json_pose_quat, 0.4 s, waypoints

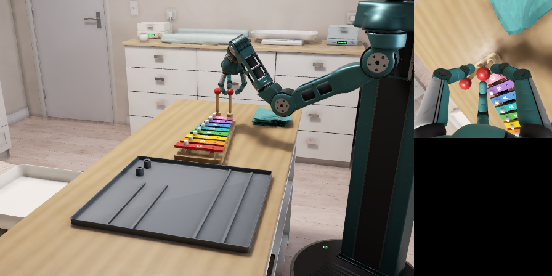R 151 -568 940, -18 -26 -95, 54 78 -31, 36, tips 0 -26 153, 22 13 152, -23 13 152. Base. Camera 1391 572 1366, -65 -67 -35, -72 70 0
{"arm": {"position": [0.151, -0.568, 0.940], "rotation": [0.049, -0.295, -0.942, 0.151], "gripper": 0.036, "thumb": [0.000, -0.026, 0.153], "index": [0.022, 0.013, 0.152], "middle": [-0.023, 0.013, 0.152]}, "base": [0.000, 0.000, 0.000]}

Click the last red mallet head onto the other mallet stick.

{"arm": {"position": [0.151, -0.569, 0.958], "rotation": [0.034, -0.283, -0.952, 0.107], "gripper": 0.024, "thumb": [0.000, -0.019, 0.153], "index": [0.017, 0.010, 0.152], "middle": [-0.018, 0.010, 0.152]}}
